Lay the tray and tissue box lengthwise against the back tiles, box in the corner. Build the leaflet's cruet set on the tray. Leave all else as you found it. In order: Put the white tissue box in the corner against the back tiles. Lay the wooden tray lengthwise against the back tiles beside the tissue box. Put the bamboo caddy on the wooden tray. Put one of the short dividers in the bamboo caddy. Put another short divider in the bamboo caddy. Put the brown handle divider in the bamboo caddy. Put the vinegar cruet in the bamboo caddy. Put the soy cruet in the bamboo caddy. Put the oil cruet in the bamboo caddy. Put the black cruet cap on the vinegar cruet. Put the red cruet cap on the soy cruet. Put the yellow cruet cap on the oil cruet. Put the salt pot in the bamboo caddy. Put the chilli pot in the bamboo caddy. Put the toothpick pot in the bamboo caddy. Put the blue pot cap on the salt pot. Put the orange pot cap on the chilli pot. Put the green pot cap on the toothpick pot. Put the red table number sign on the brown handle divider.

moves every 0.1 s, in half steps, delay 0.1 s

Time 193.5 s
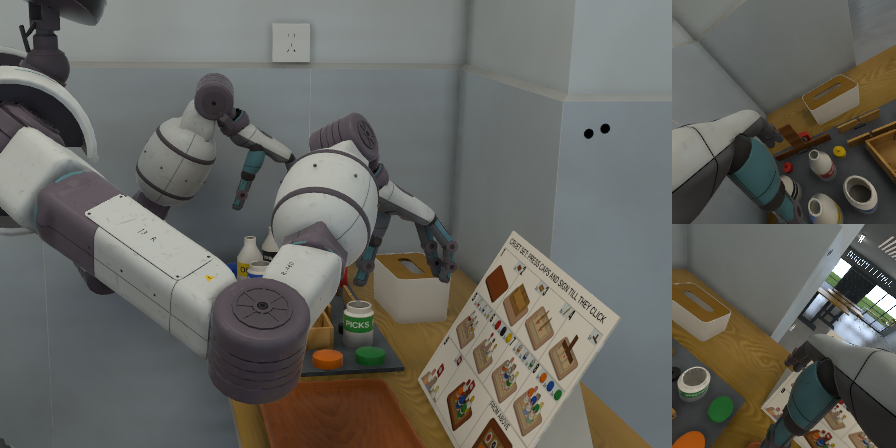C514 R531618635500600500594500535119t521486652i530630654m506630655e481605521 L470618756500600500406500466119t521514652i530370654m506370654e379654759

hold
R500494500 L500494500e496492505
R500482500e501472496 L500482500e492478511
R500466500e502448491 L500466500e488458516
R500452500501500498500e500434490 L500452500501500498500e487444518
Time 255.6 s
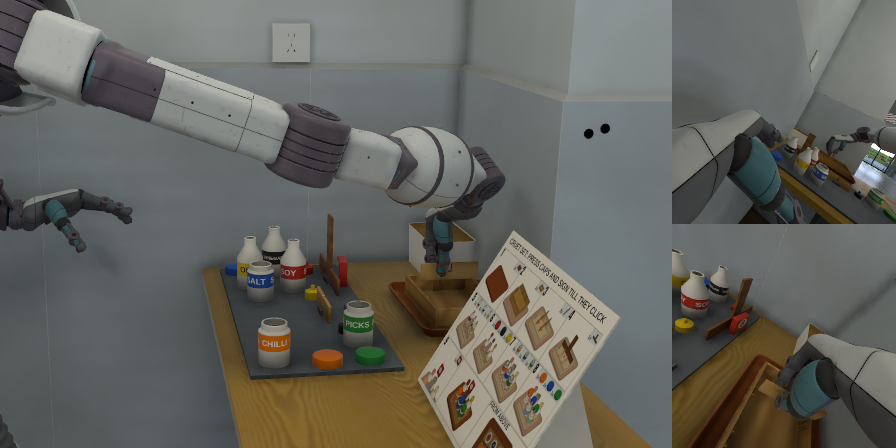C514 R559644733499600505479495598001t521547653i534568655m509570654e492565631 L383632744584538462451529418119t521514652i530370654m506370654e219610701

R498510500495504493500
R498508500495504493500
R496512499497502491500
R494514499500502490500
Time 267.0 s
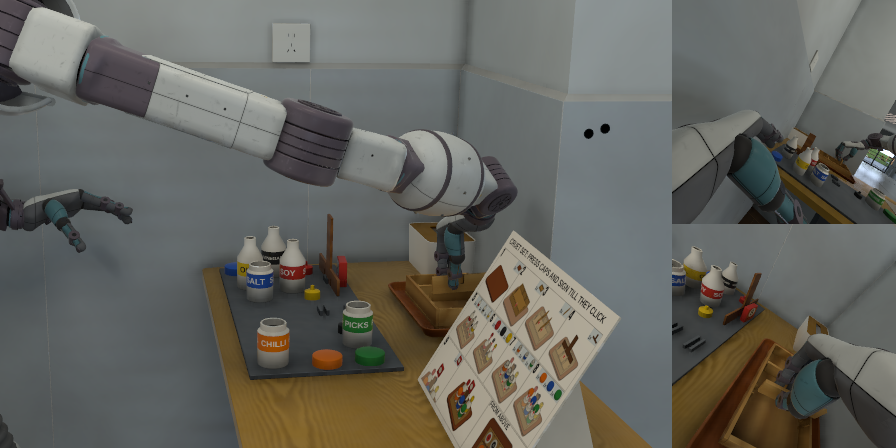C514 R564645716501600506483494598001t521548653i534568655m509571654e492562616 L383632744584538462450529418119t521514652i530370654m506370654e219610701

R494510497501504492500e498494477
R492514499502502490500e498496475
R492510501
R490510498
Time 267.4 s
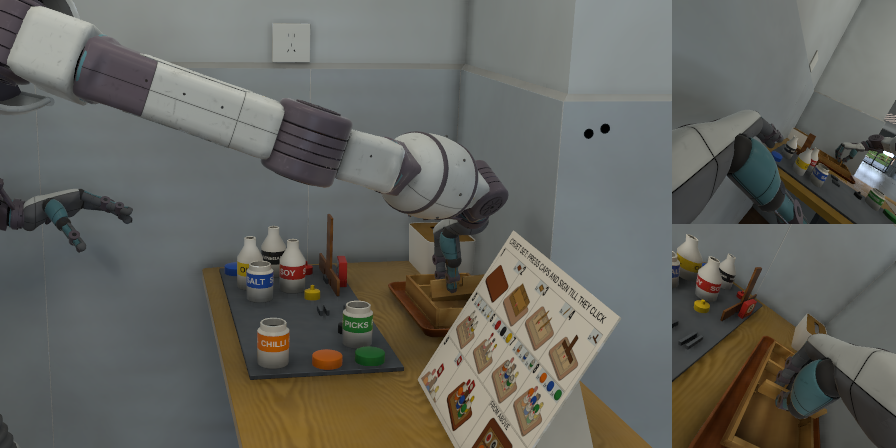C514 R563647716506600507485494599001t521548653i534568655m509571654e492561612 L383631744584538463451529418119t521514652i530370654m506370654e219610701

R494500499
R496500497502500502500
R500504498499500508500
R504506501498500512500
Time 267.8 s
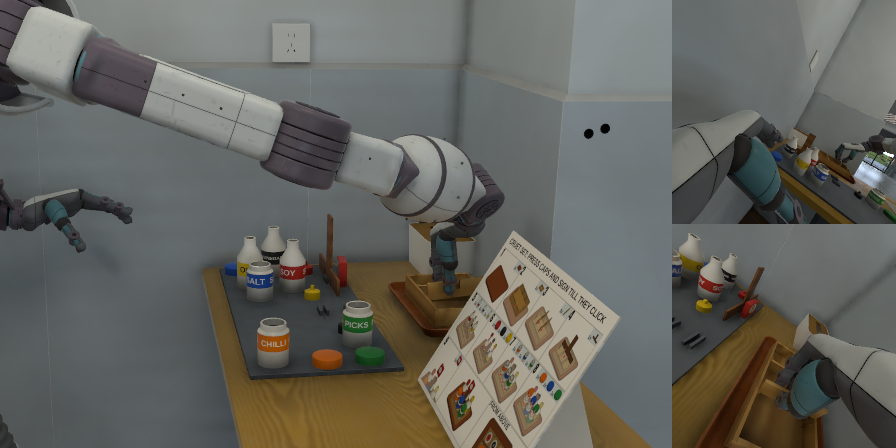C514 R561648715505600507485493599001t521548653i534568655m509571654e492561610 L383632744584538462450529418119t521514652i530370654m506370654e219610701

R508510503498500514500
R506516503498500512500
R506524501497500508500
R504530501
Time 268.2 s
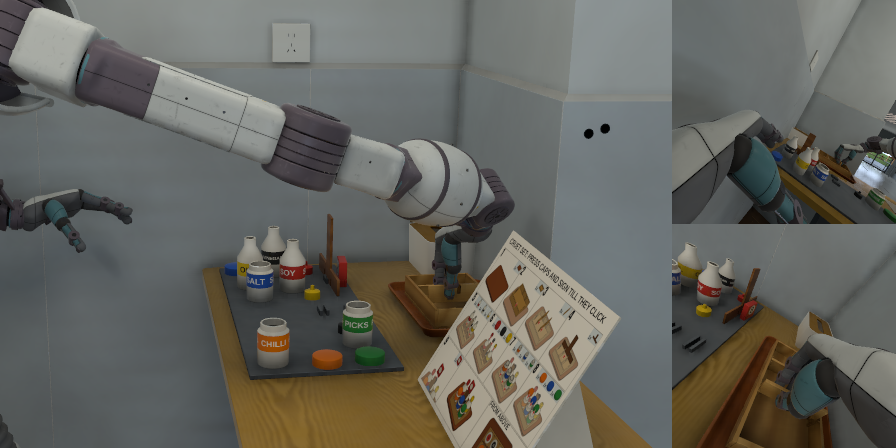C514 R562650715498600506486494599001t521548653i534568656m509570654e492564616 L383632744584538463451529418119t521514652i530370654m506370654e219610701

R504528501
R504522503
R504512503
R502510498
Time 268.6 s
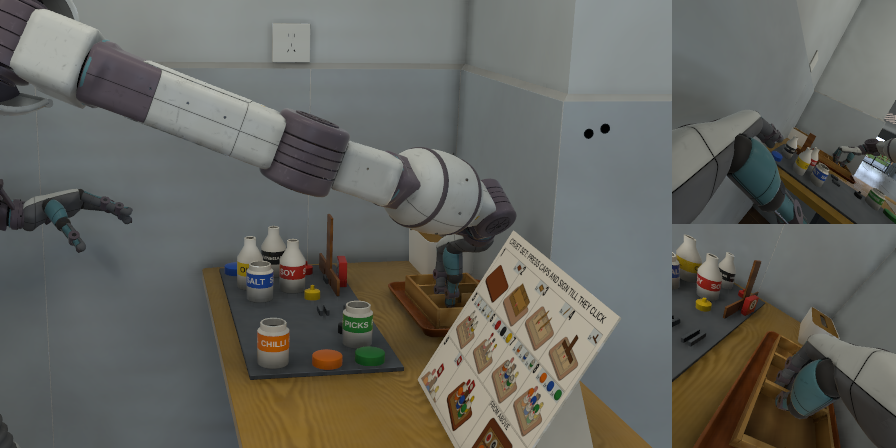C514 R563655716496600505486494599001t521548653i534568656m509570654e491567621 L383632744584538463451529418119t521514652i530370654m506370654e219610701

hold
hold
hold
hold
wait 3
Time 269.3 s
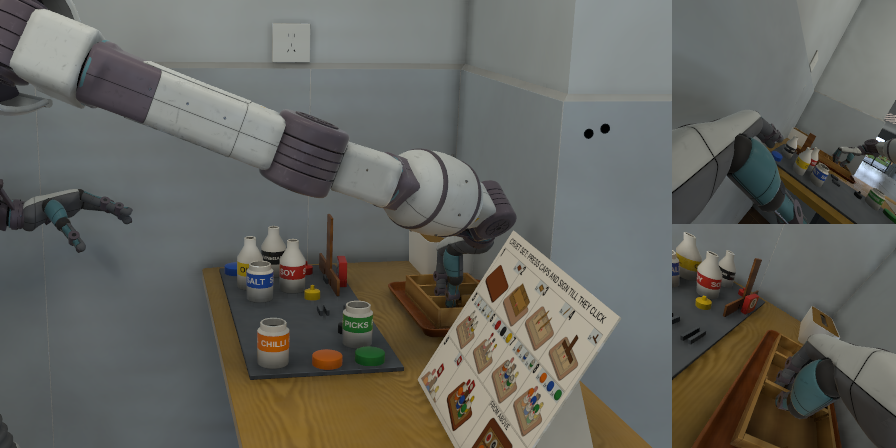C514 R563656715497600505486494599001t521548653i534568655m509570654e491567621 L383632744584538462451529418119t521514652i530370654m506370654e219610701

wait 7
R500502500t501508498i499495498m500497499
R500500500t500502499i500498499m500499499
Rt500499500i500501500m500501500
hold
Ri500501500m500501500
R500494500t500499500i500501500m500501500
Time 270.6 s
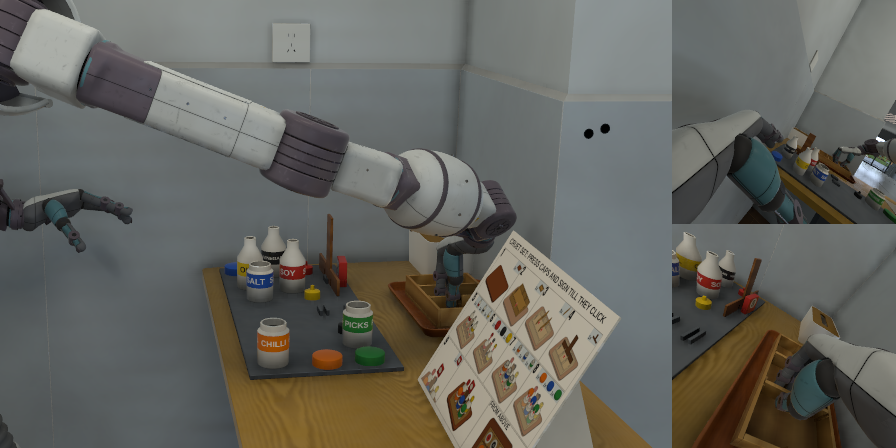C514 R563656715496600505486495599004t521546654i534569656m509572654e491567621 L383632744584538462451529418119t521514652i530370654m506370654e219610701

R500474500t500497500i500504500m500504500
R497452504500502500500t501492499i499509499m500507500e508470475
R484446514500512500500t501491499i499510499m500509500e507462457
R465454529500524500500i499507499m500506500e505462444
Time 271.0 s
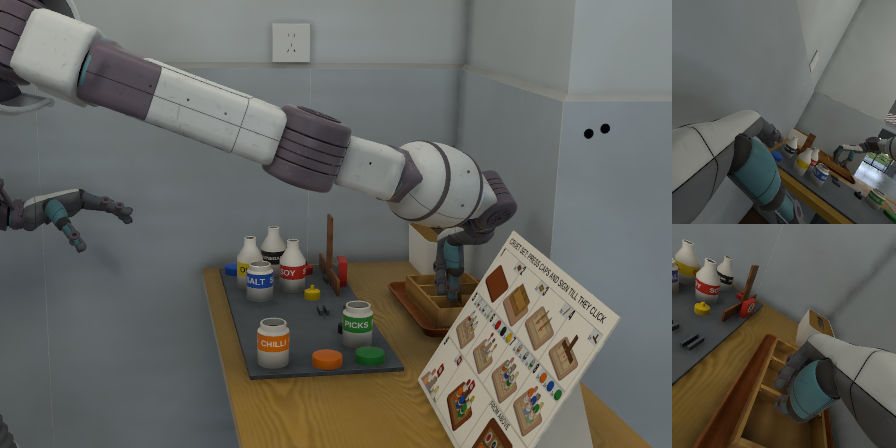C514 R563650716497600505487495599014t521541653i534575655m509577654e492564619 L383632744584538462451529418119t521514652i530370654m506370654e219610701

R451464539500534500500t500497500i500503500m500502500e502464439
R444468544500540500500m500499500e504458448
R442468545500540500500
R442468545500540500500i500499500
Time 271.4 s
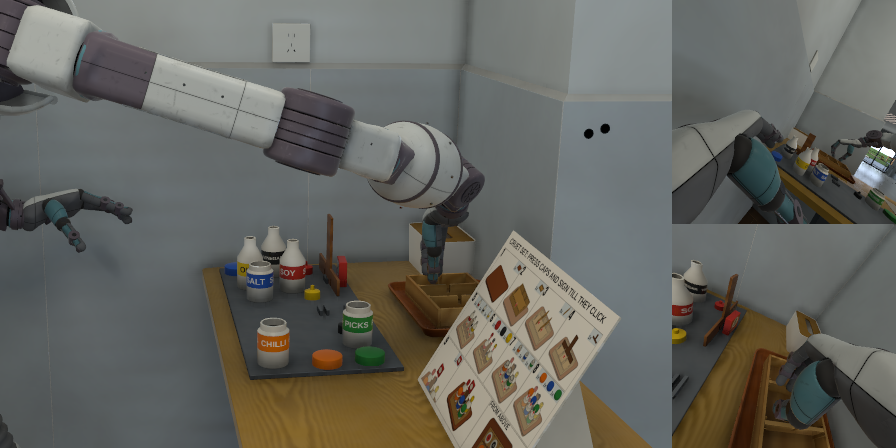C514 R553642724498600505511495599023t521537653i534580655m509580654e493556608 L383632743584538462451529418119t521514652i530370654m506370654e219610701

R444470544500540500500
R447472542500538500500
R446470544500538500500e502490498
R444470546500540500500e499506504
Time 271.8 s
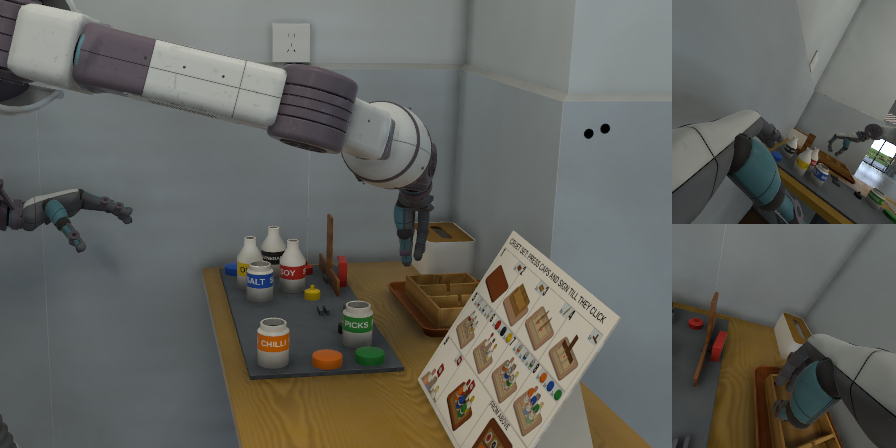C514 R542636732500600505536496593022t521537653i534579655m509580654e494548605 L383632744584538462451529418119t521514652i530370654m506370654e219610701

R444470546498542500500
R446466548498542498500
R444468547498540498500
R444470547500540498500
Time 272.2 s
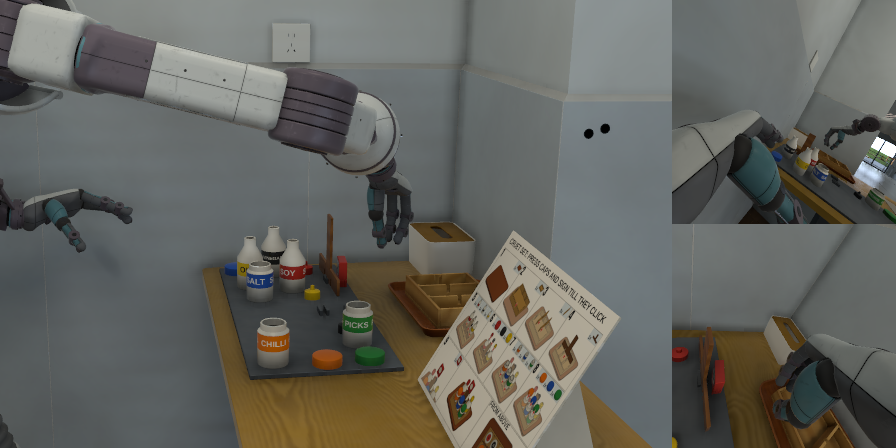C514 R531630741501600504561496579022t521537653i534579655m509580654e494549607 L383632743584538462451529418119t521514652i530370654m506370654e219610701

R444468546500540500500e506508550
R444470546498542500500e506506560
R444468547498542500500e505506570
R444468547498540500500e503508578
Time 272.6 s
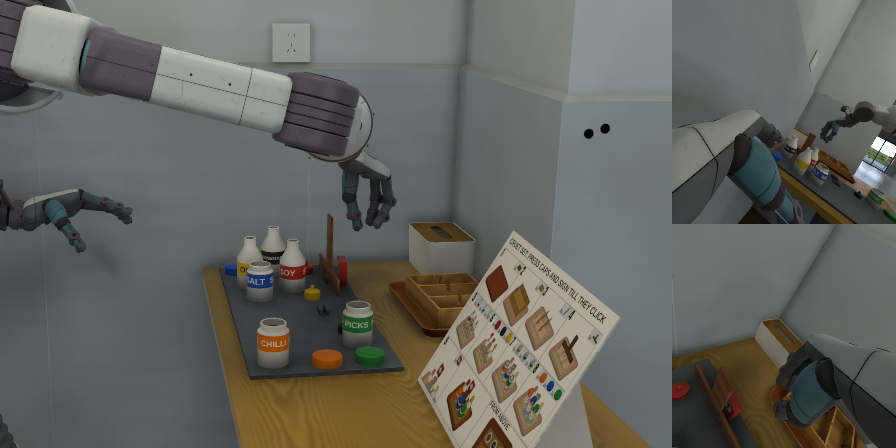C514 R521624749502600504578496562022t521537653i534579655m509580654e495551616 L383632743584538462450529418119t521514652i530370654m506370654e219610701

R444470547498540500500e501506583
R442472545496540499500
R449472540496540499500
R458480534496538499500
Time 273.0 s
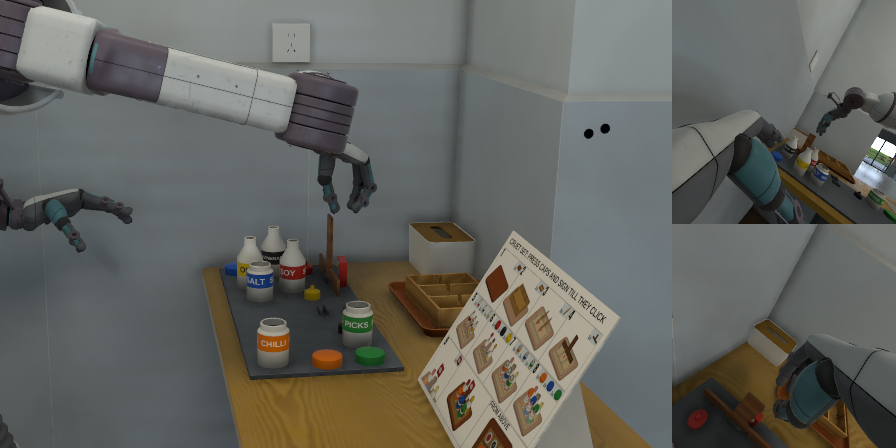C514 R509618758503600503592496538022t521537653i534579655m509580654e495552631 L383631744584538463451529418119t521514652i530370654m506370654e219610701

R469500525496528499500
R478518521
R488526510
R495516503
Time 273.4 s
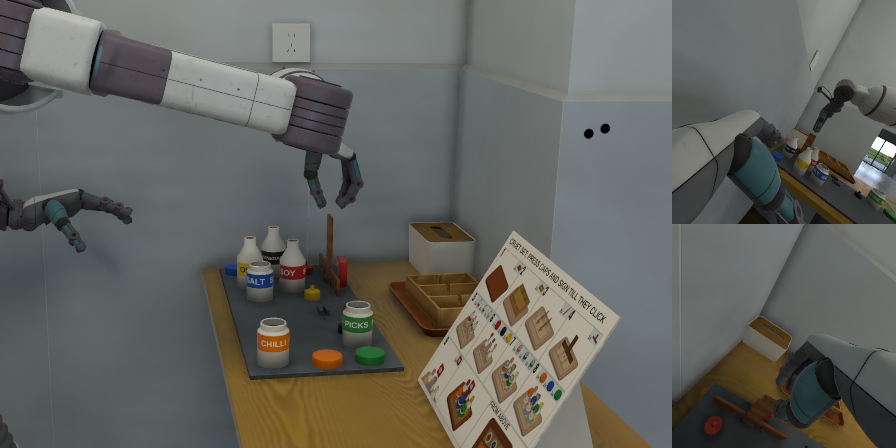C514 R502618764504600501598496520022t521537653i534579655m509580654e493555643 L383632744584538462451529418119t521514652i530370654m506370654e219610701

R498504500
hold
hold
hold
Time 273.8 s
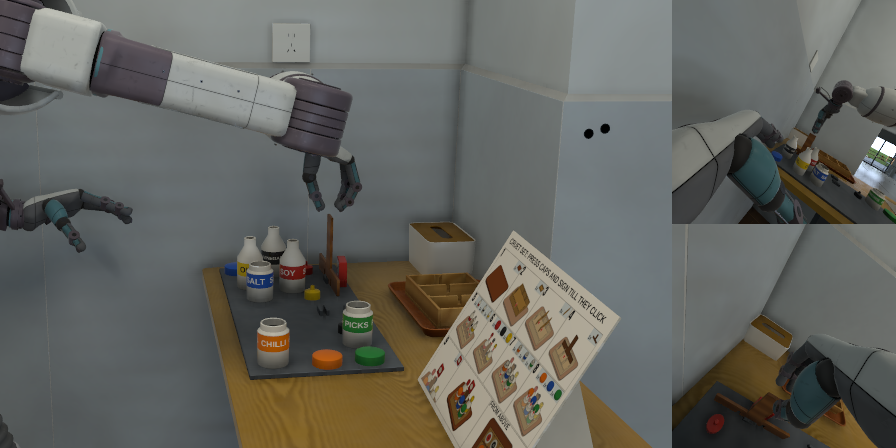C514 R502619764504600500598496520022t521537653i534579655m509580654e493556644 L383632744584538462451529418119t521514652i530370654m506370654e219610701

hold
R500520500t500502500i500498500m500498500e500504500
R500542500502500500500t500504500i500495500m500496500e498512500
R498560500m500495500
R500558500t500504500i500495500m500495500
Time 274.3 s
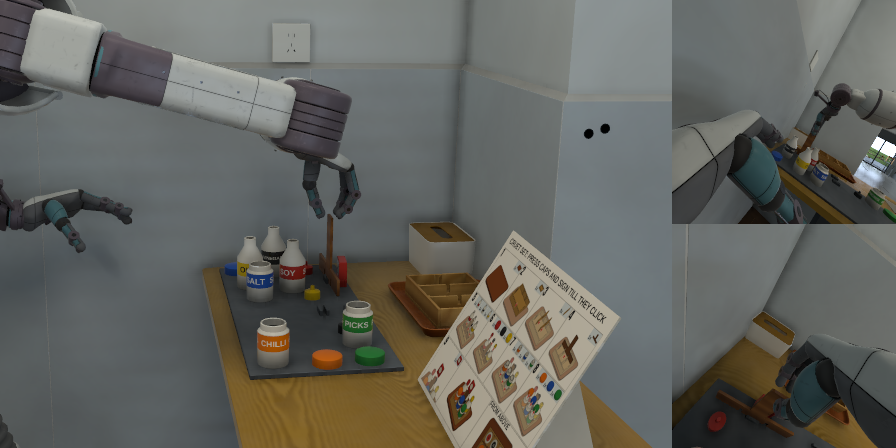C514 R502623764504600501598496520019t521538653i534577655m509578654e493557645 L383632743584538462450529418119t521514652i530370654m506370654e219610701

R500554500t500503500i500495500m500495500
R500548500t500503500i500495500m500495500
R498530502502500500500t500503500i500495500m500495500
Rt500503500i500495500m500495500
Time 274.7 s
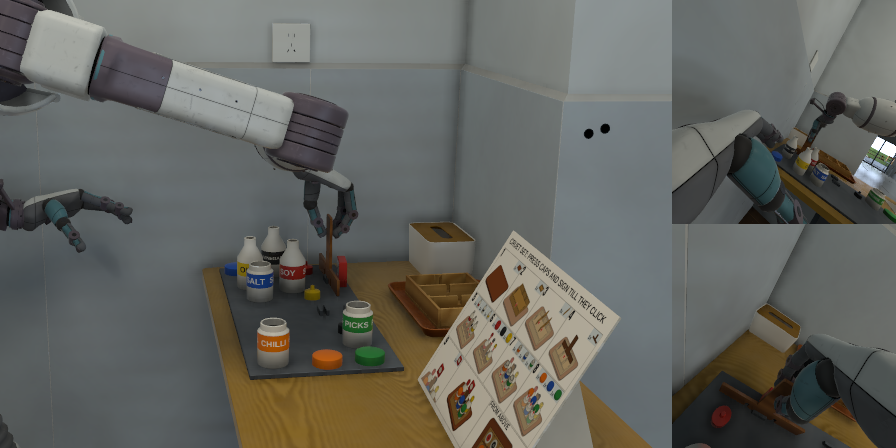C514 R501635764503600501598496520007t522543653i534570655m509571654e491562645 L383632744584538462450529418119t521514652i530370654m506370654e219610701

Rt500504500i500495500m500495500
R500500498t499500500i500499500m499500500
Rt501508497i499497498m499497498
Rt502516494i498494496m499494496
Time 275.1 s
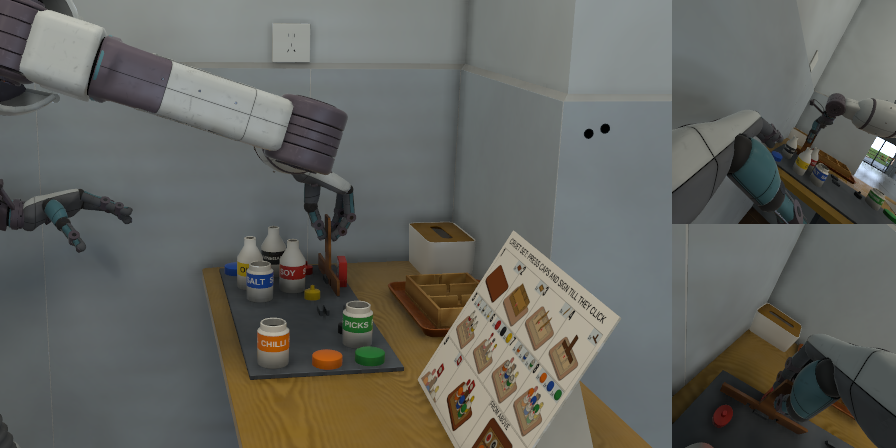C514 R501635764503600502598496520003t521543654i534567655m509568655e491563645 L383632744584538462451529418119t521514652i530370654m506370654e219610701

Rt502521492i498491496m499491495
Rt502519494
Rt502518494i498490497
hold
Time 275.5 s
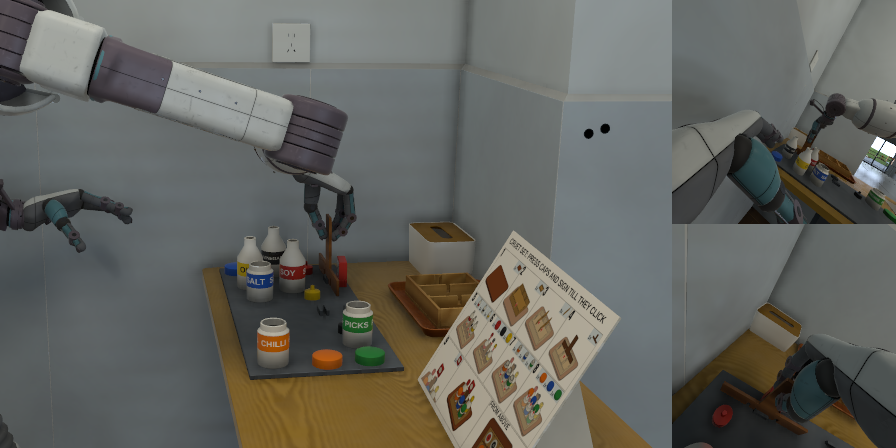C514 R501635764503600502598496520001t522546652i534567654m508567654e491563644 L383632744584538462451529418119t521514652i530370654m506370654e219610701

Ri498490496
R500496500
R500480500e504484501
R500458500e508476499
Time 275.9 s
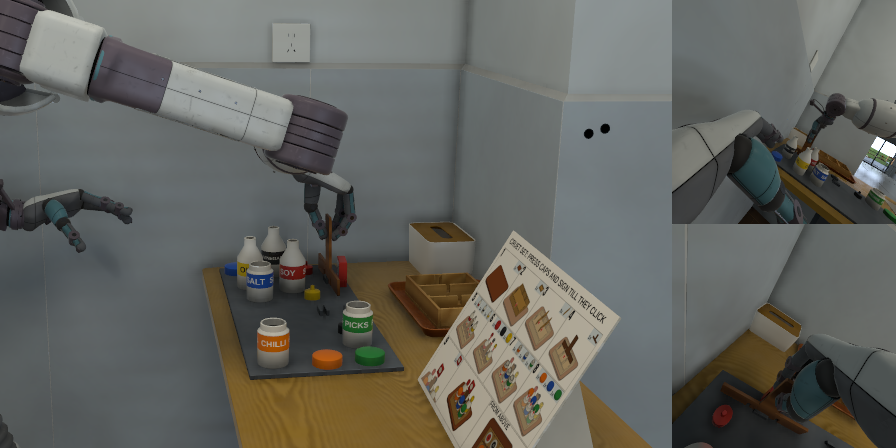C514 R501635764503600502598496520001t522546652i534567654m508567654e491563644 L383632744584538462451529418119t521514652i530370654m506370654e219610701

R500430500e511464498
R500412498e511462496
R509394495e513452492
R522396487e515452484
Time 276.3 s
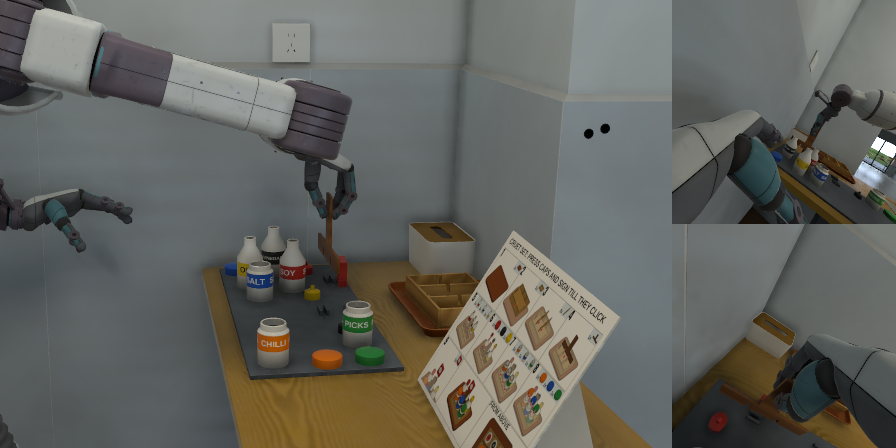C514 R502620764504600502598496520001t522546652i534567654m508567654e493557644 L383631744584538463451529418119t521514652i530370654m506370654e219610701

R550426470e514460464
R575456453500498502500e511470445
R593492442e507484434
R595514439500498500500e505494434
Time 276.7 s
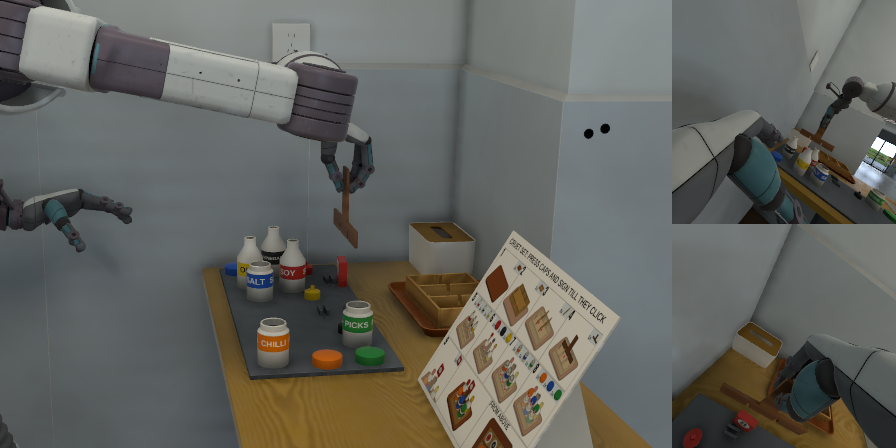C514 R512607757503600502598497521001t522546652i534567654m508567654e495549637 L383632744584538462451529418119t521514652i530370654m506370654e219610701

R595524441500498500500e502498438
R595524441500496500500e500498441
R597520443e499498447
R595522441500498498500e498498451
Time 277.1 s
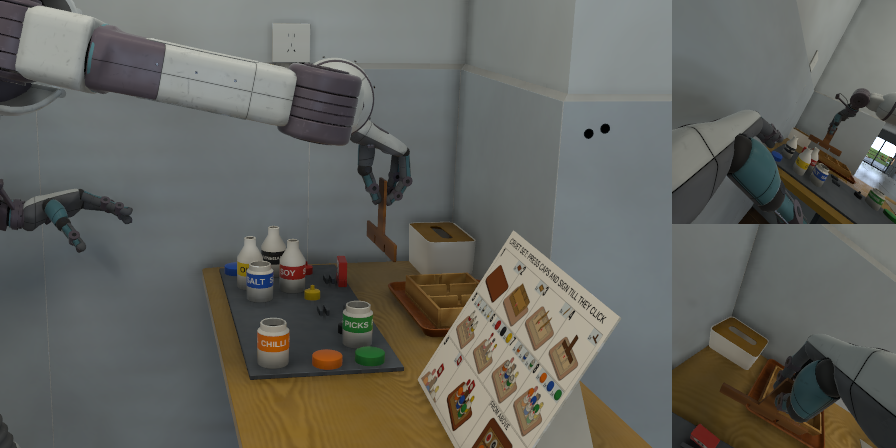C514 R529611747503600501597497522001t522546652i534567654m508567654e496548625 L383632744584538463451529418119t521514652i530370654m506370654e219610701

R595526441e497500455
R595520441500498498500e497498459
R595522441500498500500e496500465
R590522444500498500500e497500471
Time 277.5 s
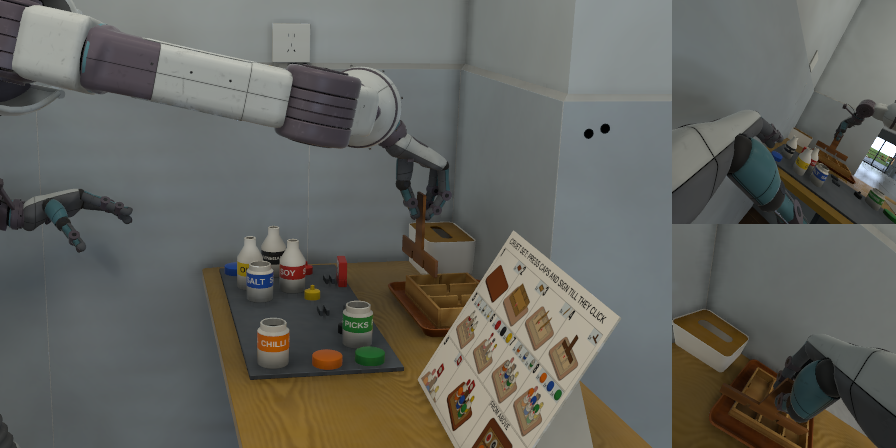C514 R551616734503600501597497524001t522546652i534567654m508567654e496548616 L383632744584538462450529418119t521514652i530370654m506370654e219610701

R577518452
R559516463500498498500
R532516479
R513518492
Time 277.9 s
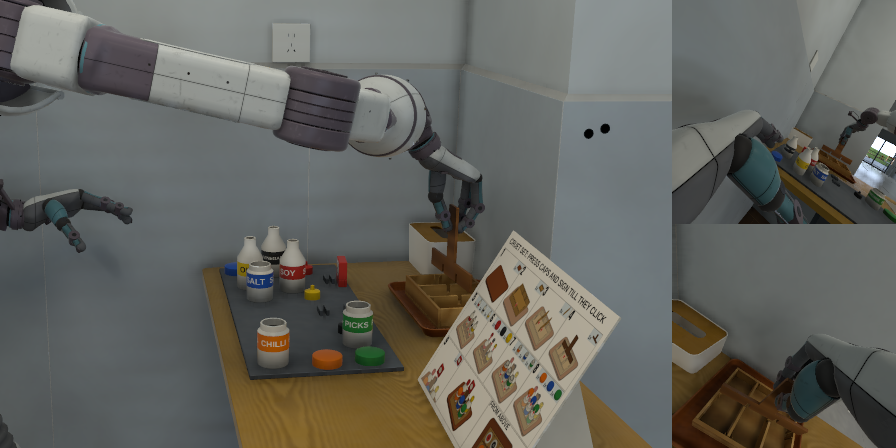C514 R565620725503600501597497525001t522546652i534567654m508567654e495548612 L383632744584538463451529418119t521514652i530370654m506370654e219610701

R500516500
R500510502
R500506500
hold
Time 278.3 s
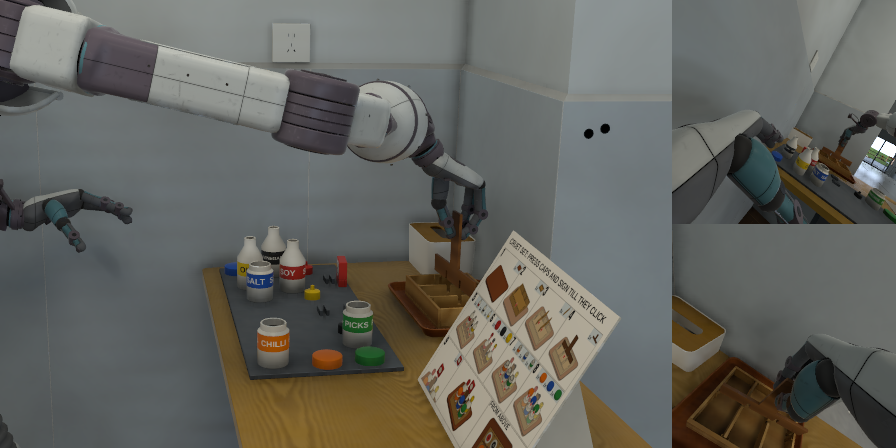C514 R566622725503600501597496525001t522546652i534567654m508567654e495549611 L383632744584538462451529418119t521514652i530370654m506370654e219610701

hold
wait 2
R499502504498504500500
R503504509496508499500
R502508512496508499500
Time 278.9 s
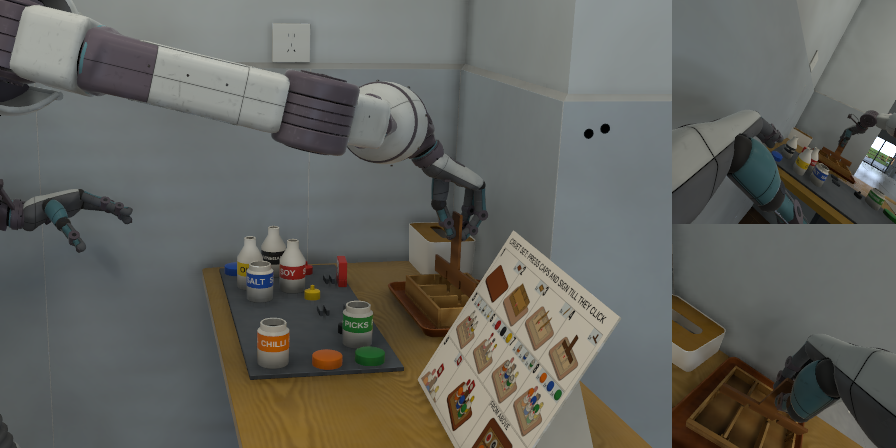C514 R566623725504600501597496524001t522546652i534567654m508567654e495550612 L383632744584538462451529418119t521514652i530370654m506370654e219610701

R500508512494506499500
R499510508494502499500
R499508508
R499506506498500500500
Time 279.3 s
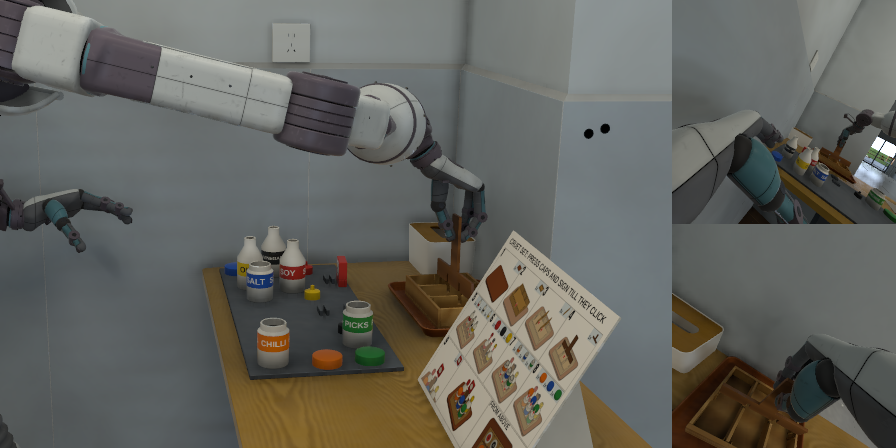C514 R566624727504600497598497521001t522546652i534567654m508567654e495551617 L383632744584538463451529418119t521514652i530370654m506370654e219610701

R499504506
hold
R500504498502500500500t501518493i497490496m500492496
R499506494506500501500
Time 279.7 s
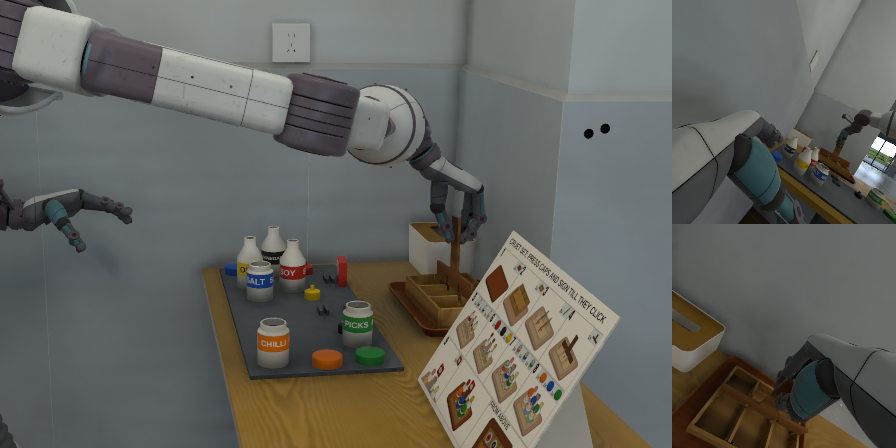C514 R566626728504600496598497520001t522546652i534567654m508567654e495551618 L383632744584538462451529418119t521514652i530370654m506370654e219610701

R502508490508500501500
R502508490508500501500
R503508492506500501500
R503510496504500501500
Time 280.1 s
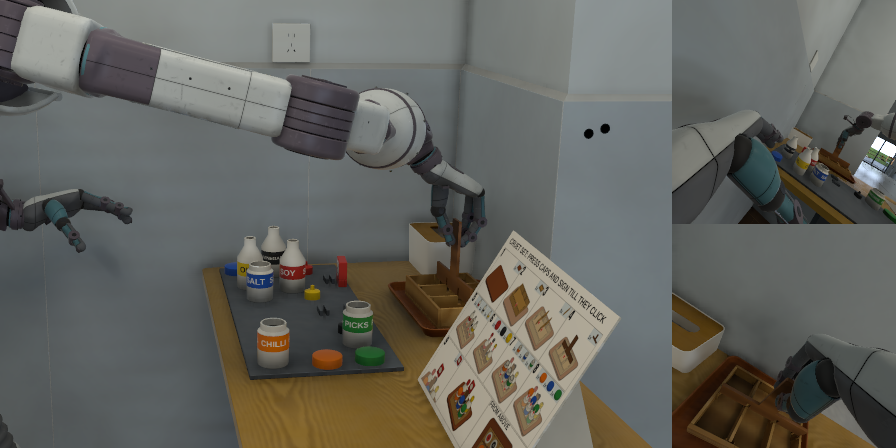C514 R566627727503600501598497520000t521546652i533567654m509567654e495552615 L383632744584538462450529418119t521514652i530370654m506370654e219610701

R504512499
R504512501e499498504
R502512500
R500510500
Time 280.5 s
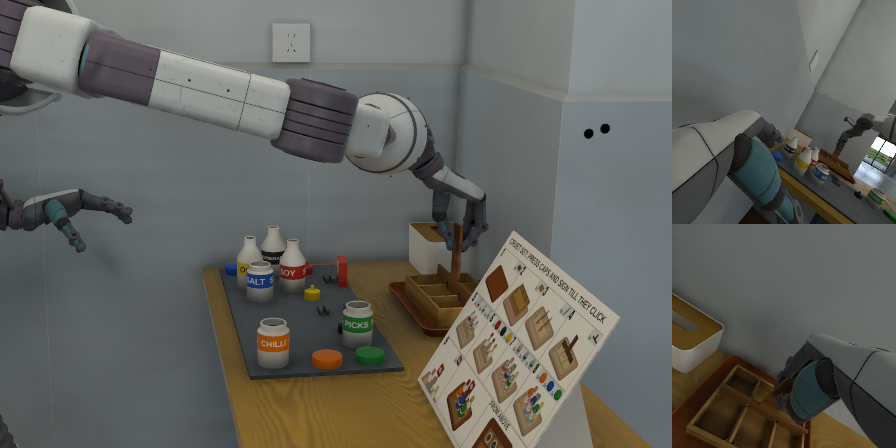C514 R567629726503600502598497520000t521546652i533567654m509567654e495553615 L383632744584538462451529418119t521514652i530370654m506370654e219610701

R498516500
R500514500
R500512502
R498512500
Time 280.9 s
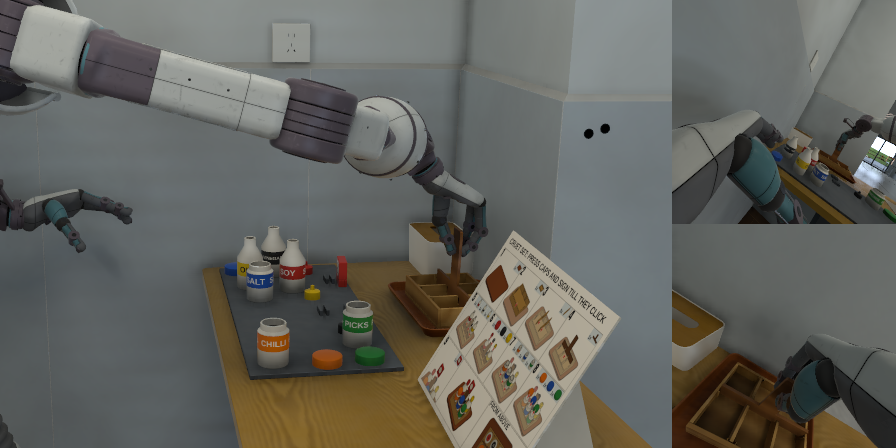C514 R567632726503600502598497520000t521546652i533567654m509567654e494553615 L383632744584538462451529418119t521514652i530370654m506370654e219610701

R498512500
R498510500
R500512500
R500508500
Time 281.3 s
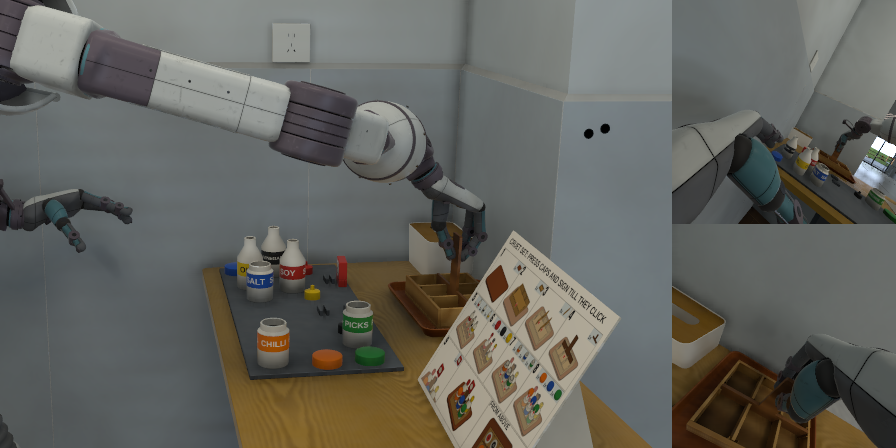C514 R566634726503600502598497520000t521546652i533567654m509567654e494554616 L383632744584538462451529418119t521514652i530370654m506370654e219610701

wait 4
Rt501516494
Rt500508498i499495499m499496499
R500500500t501500500i500501500m500500501
Rt500499500m500501500
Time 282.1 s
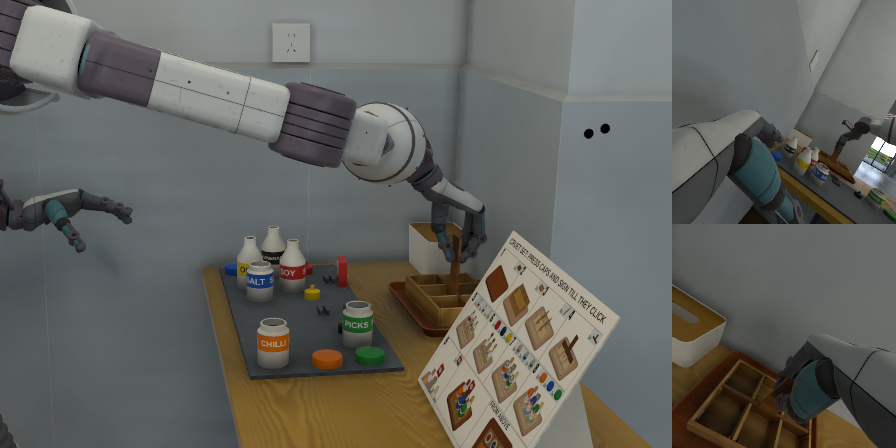C514 R566635726503600502598497520001t521546652i533567655m509568654e494555616 L383632744584538462451529418119t521514652i530370654m506370654e219610701

hold
Rt500500499i500501500m500501499
R500494500t500499500i500502500m500502500
R500472500t500495500i500507500m500507500
R500446500t500490501i500511500m500511500
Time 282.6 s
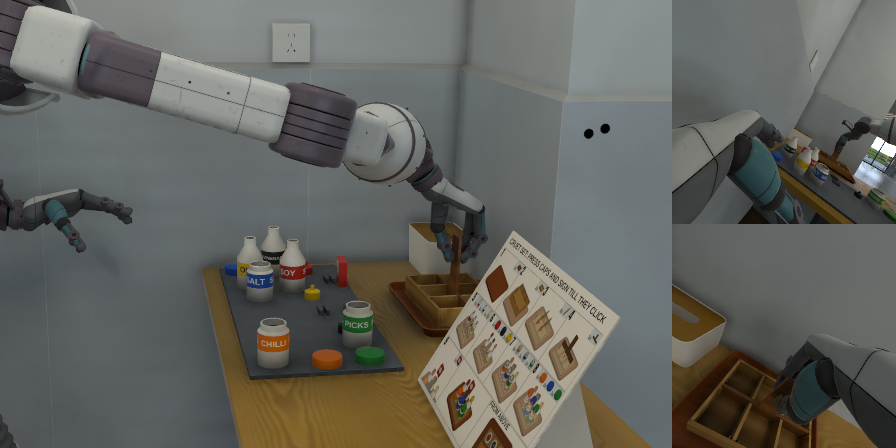C514 R566635726503600502598497520005t521544652i533569655m509569654e494555616 L383632744584538462450529418119t521514652i530370654m506370654e219610701

R495420503500498500500t500487501i501513500m500513500e506464487
R482414509500496502500t500487500i501513500m500512500e506462487
R451440524500488500500t500490500i501510500m500510500e504474488
R418482541500478500500t500495500e501494492
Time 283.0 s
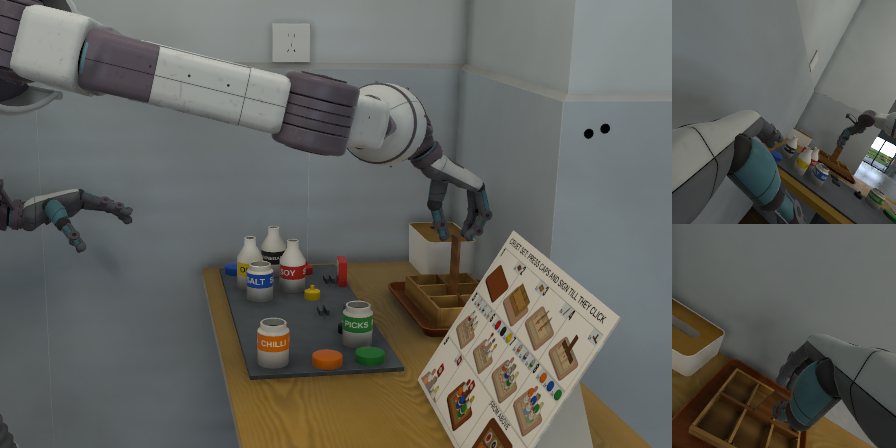C514 R565621727503600503598496521031t521532653i533583654m509583654e495549613 L383632744584538463451529418119t521514652i530370654m506370654e219610701

R396508552498472500500i500503500e500504498
R394508554500472500500e499506504
R396504556500472500500e499506508
R396506554500472502500e500508512
